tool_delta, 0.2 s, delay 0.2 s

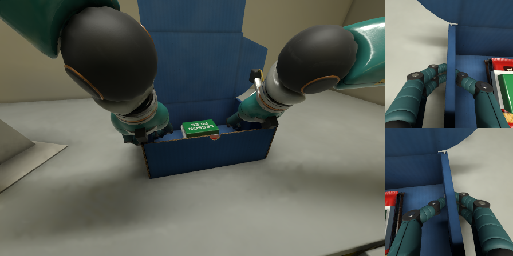R 136 201 341, -2 76 65, 99 -8 12, 4, tips 0 -13 144, 12 8 146, -12 8 146. L -100 197 286, -14 77 62, 98 1 21, 3, tips 0 12 145, 12 -9 146, -12 -9 147. Base. Head -11 31. Camera 1048, 0 52 85, 100 0 0

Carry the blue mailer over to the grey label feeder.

R507502496505489496505t500497500i500504500m500504501 L503503497500500500506t500503500i500496500m500496500 B500500500 E501500
